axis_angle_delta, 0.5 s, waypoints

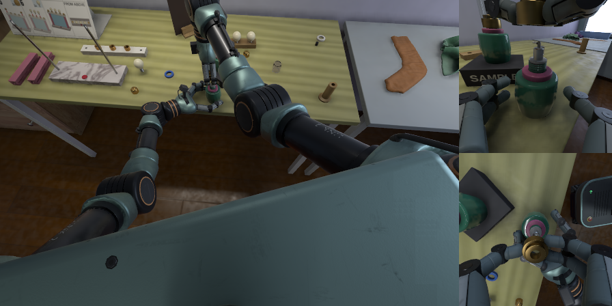R 640 -85 112, -3 1 -100, -99 12 3, 26, tips 0 -24 129, 12 19 130, -12 20 130. L 636 -84 31, 34 -92 -19, -94 -34 0, 80, tips 0 51 145, 12 -45 147, -12 -47 147. Base. Camera 113 -15 630, 40 -11 -91, -26 -97 0

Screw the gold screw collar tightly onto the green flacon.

right position: 0.0 0.0 0.0; gripper: 1.1; thumb: 0.0 0.5 -0.2; index: 0.0 -0.6 -0.3; middle: 0.0 -0.5 -0.2
left position: 0.0 0.0 0.0; gripper: 6.4; thumb: 0.0 -0.7 0.0; index: 0.0 0.9 0.0; middle: 0.0 0.9 0.0
